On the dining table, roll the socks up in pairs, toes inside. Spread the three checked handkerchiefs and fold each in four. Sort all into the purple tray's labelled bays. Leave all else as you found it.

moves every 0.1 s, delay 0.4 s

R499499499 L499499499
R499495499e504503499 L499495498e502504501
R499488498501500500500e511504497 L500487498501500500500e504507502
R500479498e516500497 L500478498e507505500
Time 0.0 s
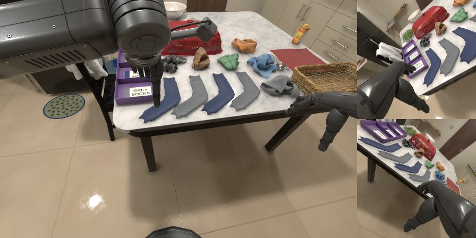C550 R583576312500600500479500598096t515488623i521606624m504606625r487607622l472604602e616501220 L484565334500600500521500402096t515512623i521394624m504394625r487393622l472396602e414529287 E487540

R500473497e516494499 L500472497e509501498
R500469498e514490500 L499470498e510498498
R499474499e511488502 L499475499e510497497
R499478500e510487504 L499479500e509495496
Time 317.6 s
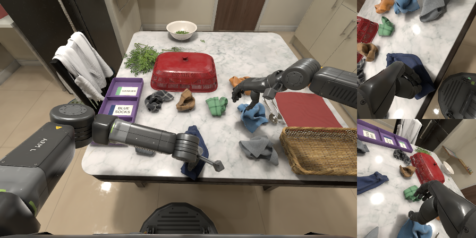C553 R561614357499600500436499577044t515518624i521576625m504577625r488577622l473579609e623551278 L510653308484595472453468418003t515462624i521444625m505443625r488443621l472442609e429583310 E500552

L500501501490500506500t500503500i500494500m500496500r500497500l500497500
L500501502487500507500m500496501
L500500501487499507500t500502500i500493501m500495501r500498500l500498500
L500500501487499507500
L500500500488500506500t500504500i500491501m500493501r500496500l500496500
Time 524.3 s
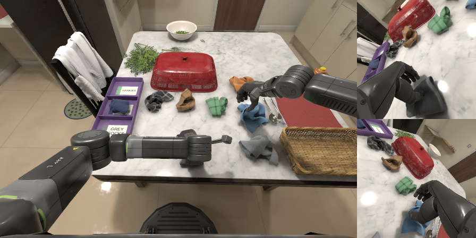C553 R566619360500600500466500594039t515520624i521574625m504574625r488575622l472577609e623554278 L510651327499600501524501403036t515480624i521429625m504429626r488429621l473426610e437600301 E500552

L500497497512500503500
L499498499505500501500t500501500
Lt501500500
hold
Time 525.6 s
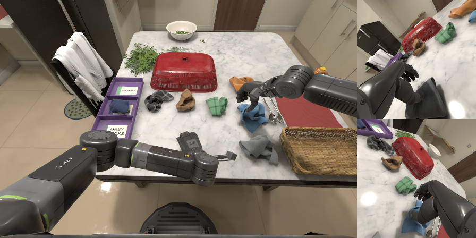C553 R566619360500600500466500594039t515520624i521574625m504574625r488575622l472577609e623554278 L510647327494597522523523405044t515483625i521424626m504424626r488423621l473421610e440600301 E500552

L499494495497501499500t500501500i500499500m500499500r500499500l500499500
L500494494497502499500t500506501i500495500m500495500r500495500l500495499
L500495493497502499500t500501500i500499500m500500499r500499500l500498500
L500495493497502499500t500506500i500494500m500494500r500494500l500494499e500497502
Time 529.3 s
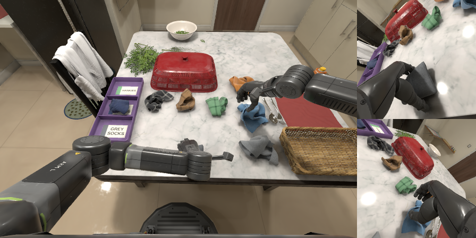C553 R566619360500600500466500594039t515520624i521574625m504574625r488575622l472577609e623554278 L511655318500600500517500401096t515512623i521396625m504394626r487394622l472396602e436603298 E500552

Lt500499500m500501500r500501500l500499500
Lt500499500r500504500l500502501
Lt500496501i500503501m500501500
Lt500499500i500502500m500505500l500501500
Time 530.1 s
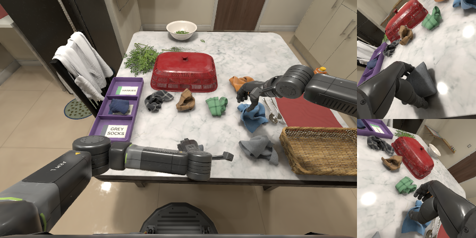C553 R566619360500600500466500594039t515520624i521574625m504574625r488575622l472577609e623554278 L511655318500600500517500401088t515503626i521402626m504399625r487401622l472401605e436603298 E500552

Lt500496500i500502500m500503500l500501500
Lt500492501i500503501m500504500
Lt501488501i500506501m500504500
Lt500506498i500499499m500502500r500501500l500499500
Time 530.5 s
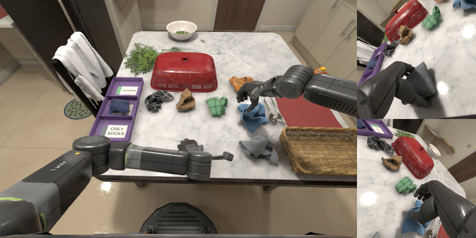C553 R566619360500600500466500594039t515520624i521574625m504574625r488575622l472577609e623554278 L511655318500600500517500401083t515501626i521404626m504401625r487402622l472401605e436603298 E500552

Lt500510498i500495499r500505500l499500500
Lt500503499i500499500m500502500r500507500l500503501
Lt500502500i500499500m500501500r500502500l500501500
Lt500495501i500503500m500501500r500503500l500502501
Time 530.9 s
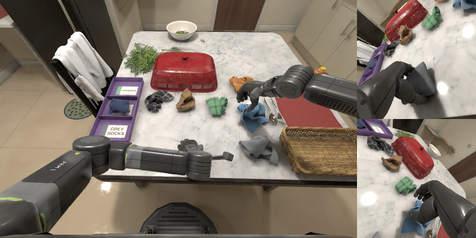C553 R566619360500600500466500594039t515520624i521574625m504574625r488575622l472577609e623554278 L511655318500600500517500401072t515493627i521407627m504405625r487402622l473405607e436603298 E500552

Lt500490501i500505500m500502500
Lt500502499i500499499m500501500r500500499l500499500
Lt500502499i500501500r500498500
Lm500501500r500503500l500503501
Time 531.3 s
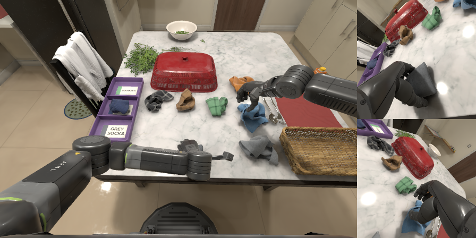C553 R566619360500600500466500594039t515520624i521574625m504574625r488575622l472577609e623554278 L511655318500600500517500401080t515500625i521404626m504406625r487407622l472406607e436603298 E500552

Lt500501499i500502500m500500499r500499500l500499500
Lt500499500m500501500r500503500l500502501
Lt500493500i500503500m500503500r500503500l500503501
Lt500497500m500502501r500501500l500501500
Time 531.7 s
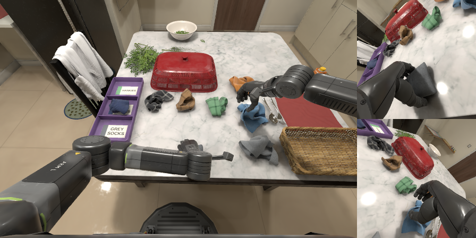C553 R566619360500600500466500594039t515520624i521574625m504574625r488575622l472577609e623554278 L511655318500600500517500401077t515499625i521406626m504407625r487407622l472406607e436603298 E500552

Lt500497500m500501500
Lm500502500r500501500l500501500
Lt500500499i500499500m500501500r500504500l500503501
Lt500495500i500501500m500501500l500504501
Lt500499500i500500499m500502500r500501500l500500501
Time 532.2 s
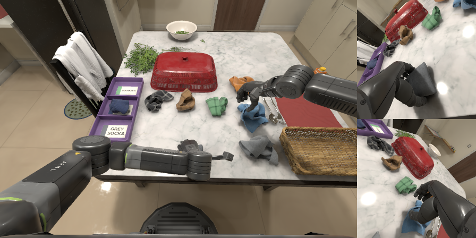C553 R566619360500600500466500594039t515520624i521574625m504574625r488575622l472577609e623554278 L511655318500600500517500401070t515495625i521410626m504410626r487410622l472409609e436603298 E500552

Lt500497500i500503500m500505500r500502500l500501500
Li500504500m500504500
Lt500498500i500502500m500501500r500504500l500504500
Lt500492500i500504500m500501500r500504500l500504500
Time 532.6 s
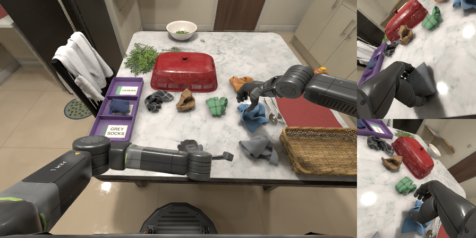C553 R566619360500600500466500594039t515520624i521574625m504574625r488575622l472577609e623554278 L511655318500600500517500401066t515492624i521410626m504411625r488414622l472412609e436603298 E500552

Lt501486499i500507500m500503499r500504500l500504500
L499499499t501485499i500508500m500505500
Lt500488498i500508499m500506499r500504500l500504500
Li500507499m500507500r500507500l500506500
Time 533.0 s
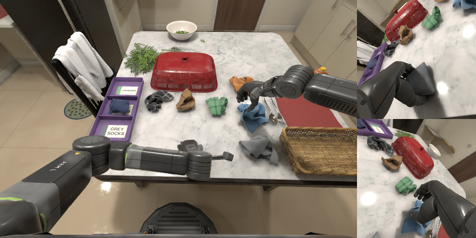C553 R566619360500600500466500594039t515520624i521574625m504574625r488575622l472577609e623554278 L511655318500600500517500401061t515490624i521414625m504415625r488416622l472415609e436603298 E500552

Lt500497500l500506500
Lt500502501i500501500m500502500r500503500l500503500
Lt500505501m500501500
Lt499507501i500499501r500499500l500499500
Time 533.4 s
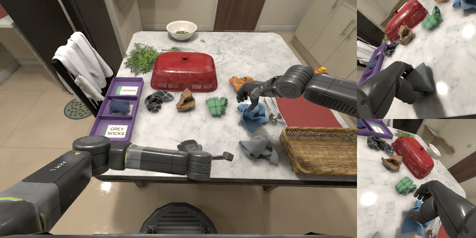C553 R566619360500600500466500594039t515520624i521574625m504574625r488575622l472577609e623554278 L511655318500600500517500401035t516473623i521424625m504422625r488422622l472421609e436603298 E500552

Lt499504501i500501501m500502501r500501500l500501500
Lt500498500i500501500m500500501r500504500l500503500
Lt501490499i500504500m500501500l500504500
Lt501485497i500506499m500503499r500504500l500503500
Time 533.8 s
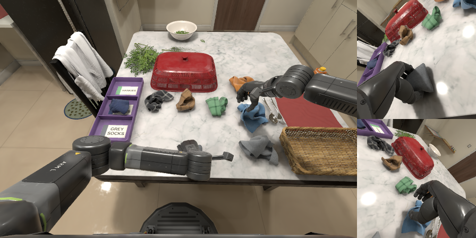C553 R566619360500600500466500594039t515520624i521574625m504574625r488575622l472577609e623554278 L511655318500600500517500401036t516476624i521425625m504424625r488425622l472424609e436603298 E500552

Li500506499m500504499l500503500
Lt500491498i500506499m500504499r500503500l500503500
Lt500497500i500503500r500503500l500503500
Lt500501501i500501500m500502500r500503500l500503500
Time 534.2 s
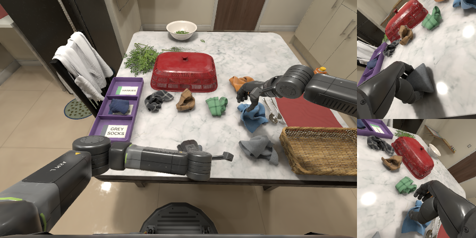C553 R566619360500600500466500594039t515520624i521574625m504574625r488575622l472577609e623554278 L511655318500600500517500401028t516471623i521429625m504426625r488429622l472427609e436603298 E500552

Lt499503501r500503500l500503500
Lt499503501i500499500
Lt499503501
Lt500503501
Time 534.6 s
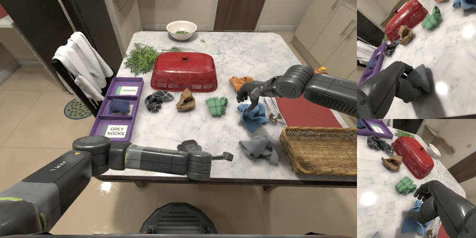C553 R566619360500600500466500594039t515520624i521574625m504574625r488575622l472577609e623554278 L511655318500600500517500401020t516466623i521433625m504430625r488434622l472432609e436603298 E500552

Lr500501500
hold
hold
hold
Lt500501500i500499500
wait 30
Lt500498500
L500499499t500496499i500502500m500501500
Lt500494499i500503500
Lt500491498i500505500m500503500
L499498499t501489497i500506499l500501500
L499498499499500500500t501490497i500506499m500504499r500501500l500502500
L499497499m500504499r500502500l501503500
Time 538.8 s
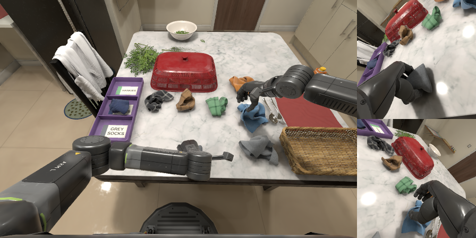C553 R566619360500600500466500594039t515520624i521574625m504574625r488575622l472577609e623554278 L511655318500600500517500401024t515470624i521431625m504431625r488435622l472433609e436603298 E500552

L499494500t500494498i500504499
L499489500i499504499r500502500
L498484500i499505499m500502500l500501500
L497480501
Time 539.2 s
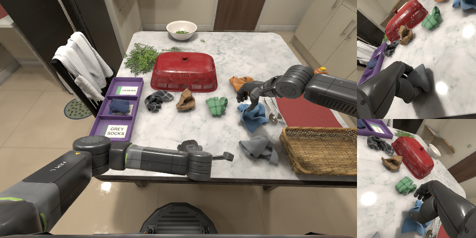C553 R566619360500600500466500594039t515520624i521574625m504574625r488575622l472577609e623554278 L511655318500600500517500401012t516462622i521436625m504433625r488436622l472434609e436603298 E500552

L497478502r500501500
L496478503t501495499i500504499l500501500e499490507
L493480503t501496499i500503499r500502500e495489507
L488481506500501500500t500497500
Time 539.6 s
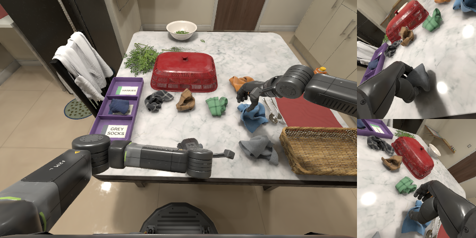C553 R566619360500600500466500594039t515520624i521574625m504574625r488575622l472577609e623554278 L511650318500600499517499401010t516461622i520437625m504435625r488438622l473436609e436601299 E500552

L481481508500502500500t500498500i500502500l500501500
L474480511500503500500t500498500
L468481513500503500500t500499500i500501500m500501500l500501500
L465482514500503500500t500499500r500501500l500501500
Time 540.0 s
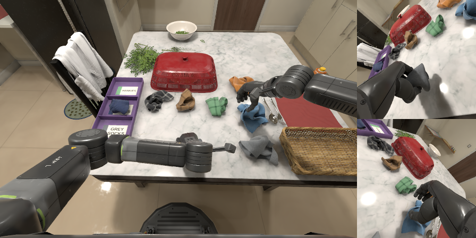C552 R566619360500600500466500594039t515520624i521574625m504574625r488575622l472577609e623554278 L510643320500600499517499401011t516462622i521437625m504435625r488439622l473437609e435599302 E500552

L463484515t500501500e462483499
L463486515500502500500i500501500e461482497
L463489514500502500500e462484493
L464493513500503500500e464486489
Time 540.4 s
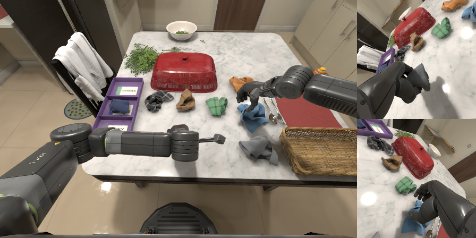C552 R566619360500600500466500594039t515520624i521574625m504574625r488575622l472577609e623554278 L500635324500600499513499401012t515463623i521437625m504436625r488440622l472438609e424594303 E500552

L465496512t499500500i501500500e466488487
L466498512501502500500e468488486
L466499512501502500500
L465500512500502500500
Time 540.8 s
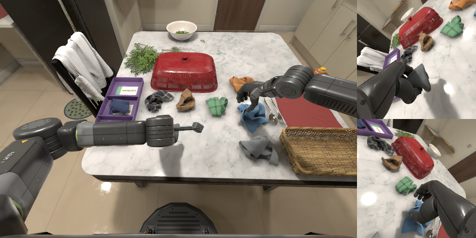C553 R566619360500600500466500594039t515520624i521574625m504574625r488575622l472577609e623554278 L485630331500600499510499401014t515466624i521436625m504436625r488440622l472439609e409587301 E500552

L464500512500502500500i499500500r500501500
L464500512500502500500
L464500511500502500500
L464500511500502500500
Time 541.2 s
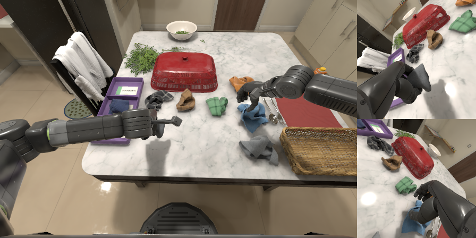C553 R566619360500600500466500594039t515520624i521574625m504574625r488575622l472577609e623554278 L472629336500600500507500400015t515466624i522436625m504436625r488440622l472439609e395582296 E500552

L465500510500502500500e478485481
L465500510501502500500
L466500510501502500500
L468500509500502500500
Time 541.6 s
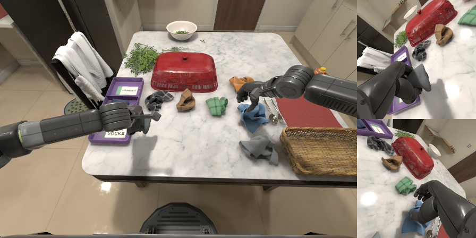C553 R566619360500600500466500594039t515520624i521574625m504574625r488575622l472577609e623554278 L455629342500600499503499400015t515466624i521436626m504436625r488441622l472439609e382576286 E500552

L471501507500502499500
L473501507500502500500
L475504506
L477506505500501500500
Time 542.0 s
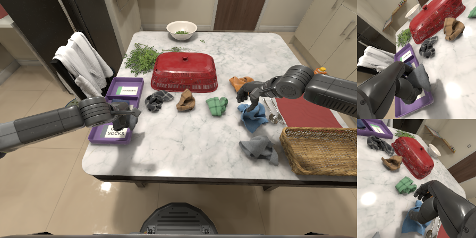C553 R566619360500600500466500594039t515520624i521574625m504574625r488575622l472577609e623554278 L441630347500600500500500400015t515466624i521436626m504436625r488441622l472439609e374571278 E500552

L478511504
L480515504501501500500
L482518503
L484517502
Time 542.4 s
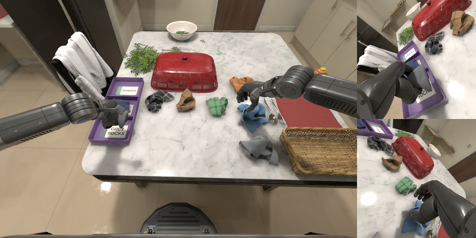C552 R566619360500600500466500594039t515520624i521574625m504574625r488575622l472577609e623554278 L432631350500600499498499400015t515466624i521436626m504436625r488441622l472439609e372569274 E500552

L490510501
L497503499
hold
hold
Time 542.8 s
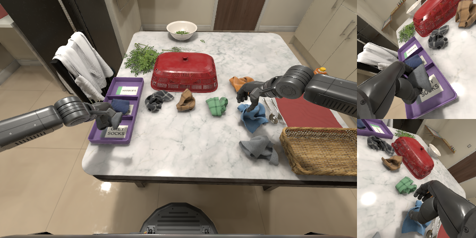C552 R566619360500600500466500594039t515520624i521574625m504574625r488575622l472577609e623554278 L422638352500600500497500400015t515466624i521436626m504436625r488441622l472439609e370570270 E500552

hold
hold
hold
L502499500
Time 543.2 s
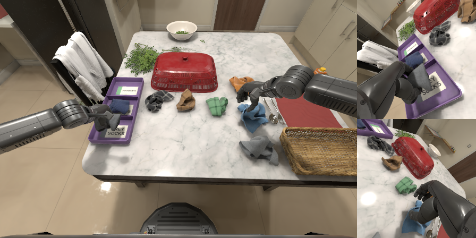C553 R566619360500600500466500594039t515520624i521574625m504574625r488575622l472577609e623554278 L421640352500600500497500400015t515466624i521436626m504436625r488441622l472439609e370570270 E500552

hold
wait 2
L500498499
hold
L500500499500501500500
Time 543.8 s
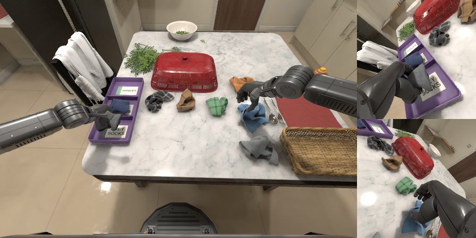C553 R566619360500600500466500594039t515520624i521574625m504574625r488575622l472577609e623554278 L421640352500600500497500400015t515466624i521436626m504436625r488441622l472439609e370570270 E500552

L500503499
L500505499
L500505499
L500505499
L500505499e501500502
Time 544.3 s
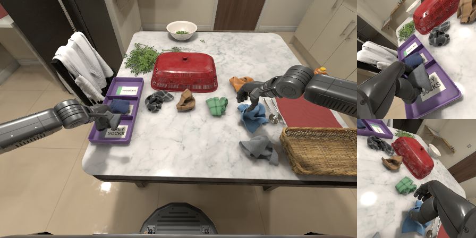C552 R566619360500600500466500594039t515520624i521574625m504574625r488575622l472577609e623554278 L421640352500600500496500400015t515466624i521436626m504436625r488441622l472439609e370570270 E500552

L500506500e501499503
L499505500
L499505499
L500505499
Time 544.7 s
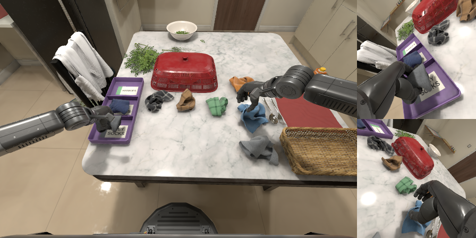C552 R566619360500600500466500594039t515520624i521574625m504574625r488575622l472577609e623554278 L421643352500600500496500400015t515466624i521436626m504436625r488441622l472439609e370571271 E500552

L500505499
L500505500
L500505500
L501505499
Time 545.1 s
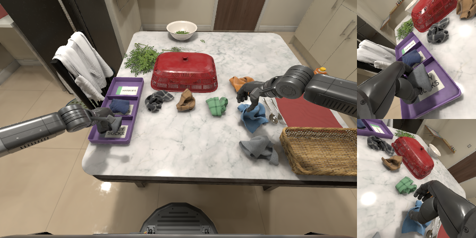C553 R566619360500600500466500594039t515520624i521574625m504574625r488575622l472577609e623554278 L421646352500600500496500400015t515466624i521436626m504436625r488441622l472439609e371571271 E500552

L500505499
L500505499
L500505499
L500505499
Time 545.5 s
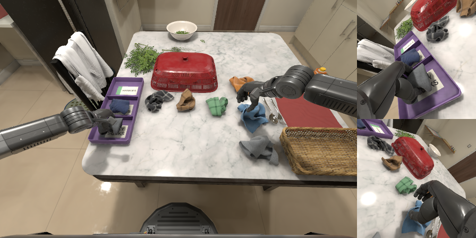C553 R566619360500600500466500594039t515520624i521574625m504574625r488575622l472577609e623554278 L421648352500600500496500400015t515466624i521436626m504436625r488441622l472439609e371572271 E500552

L500505500
L500505500
L500505499
L500504499
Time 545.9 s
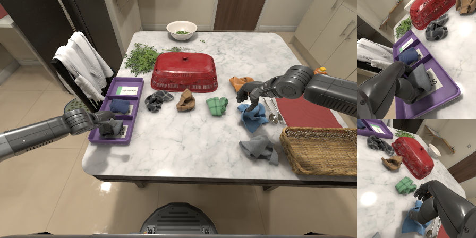C553 R566619360500600500466500594039t515520624i521574625m504574625r488575622l472577609e623554278 L421650352500600500496500400015t515466624i521436626m504436625r488441622l472439609e372573272 E500552

L500502499
hold
hold
hold
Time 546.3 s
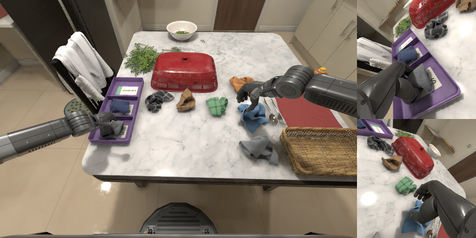C553 R566619360500600500466500594039t515520624i521574625m504574625r488575622l472577609e623554278 L421653352500600500496500400015t515466624i521436626m504436625r488441622l472439609e372575272 E500552

Lt500501500m500500501
Lr500498500l500499500
Lt500504500i500499500m500499500r500495500l500495500
Lt500505500m500499500r500493500l500494500
Ll500495500
Lm500499500
Lt500502500i500498500m500498500r500497500l500497500
Lt500502500i500497500m500497500l500497500
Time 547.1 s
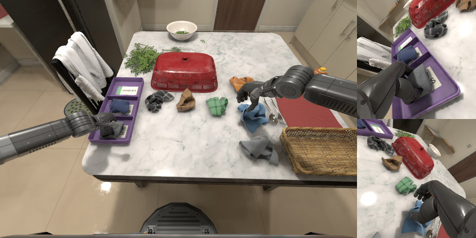C553 R566619360500600500466500594039t515520624i521574625m504574625r488575622l472577609e623554278 L421653352500600500496500400018t515468624i521435626m504436626r488439622l472437609e372575272 E500552

L500500500
hold
Lt500503500i500498500m500498500r500498500l500498500
Li500498500m500498500r500497500l500497500
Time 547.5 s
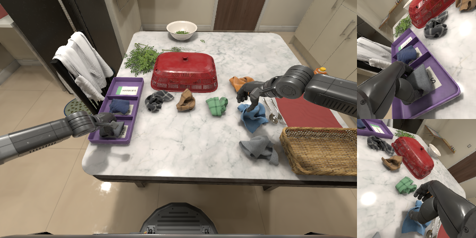C553 R566619360500600500466500594039t515520624i521574625m504574625r488575622l472577609e623554278 L421653352500600500496500400025t515473624i521433626m504433626r487432622l472430609e372575272 E500552

hold
hold
Lt500502500i500498500m500498500r500498500l500498500
Lt500503501i500497500m500497500r500498500l500498500
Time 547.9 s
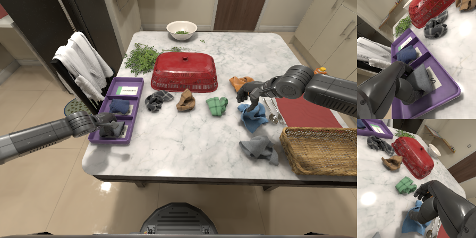C553 R566619360500600500466500594039t515520624i521574625m504574625r488575622l472577609e623554278 L421654352500600500496500400029t515475624i521431626m504431626r487431622l472429609e372575272 E500552

hold
Lt500501500
Lt500501500i500499500m500499500r500498500l500498500
Lt500502500i500498500m500498500r500497500l500497500
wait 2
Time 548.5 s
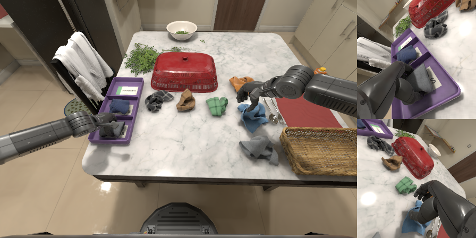C553 R566619360500600500466500594039t515520624i521574625m504574625r488575622l472577609e623554278 L421654352500600500496500400037t515479625i521427626m504427626r487427622l472425609e372575272 E500552

hold
hold
Lt500502500i500499500m500499500r500499500l500499500
Lt500503500i500497500m500497500r500498500l500497500
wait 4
Lt501502500i500499500m500499500r500498500l500499500
